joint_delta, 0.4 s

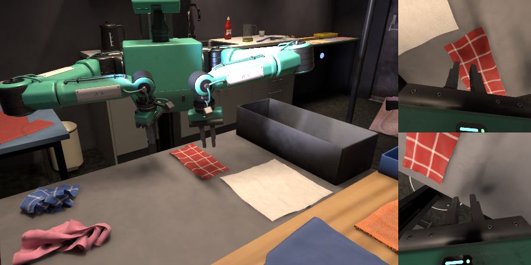R joints 89 37 -86 127 99 -88 33, 397 -84 103, -14 10 -99, 83 -53 -17, 20. L joints 101 30 -100 115 95 -88 67, 491 94 103, 3 10 -99, -28 -95 -11, 20. Torso joints 454. Base. Camera 1364 -138 534, -90 20 -40, 23 97 -2

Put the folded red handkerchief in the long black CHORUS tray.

R504470499479480470342500 L491565515569492514336500 B500500500
